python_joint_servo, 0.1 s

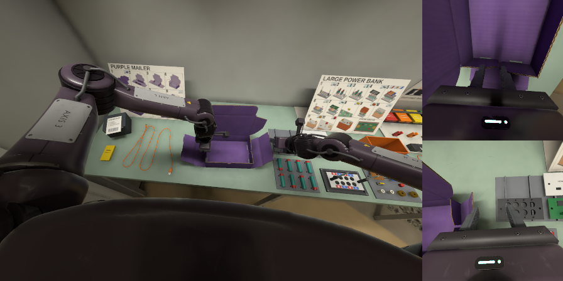R joints 73 74 -105 115 -25 -34 107, 509 -286 115, 61 4 -79, 7 -100 0, 60. L joints 88 19 -117 95 -60 -15 76, 470 64 69, 19 2 -98, -98 -3 -19, 32. Torso joints 821. Base. Head 6 58. Camera 121 5 697, 52 5 -85, 10 -100 0
right.servo_j([1.275, 1.287, -1.836, 2.014, -0.433, -0.601, 1.868])
right.gripper.move(0.060)
left.servo_j([1.533, 0.338, -2.042, 1.657, -1.056, -0.264, 1.332])
left.gripper.move(0.032)
torso.move(0.821)
base.move(0.000, 0.000, 0.000)
head.move(0.099, 1.020)

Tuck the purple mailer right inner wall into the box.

right.servo_j([1.332, 1.222, -1.874, 2.041, -0.487, -0.657, 1.956])
left.servo_j([1.526, 0.336, -2.047, 1.646, -1.047, -0.264, 1.326])
left.gripper.move(0.033)
torso.move(0.819)
head.move(0.097, 1.020)
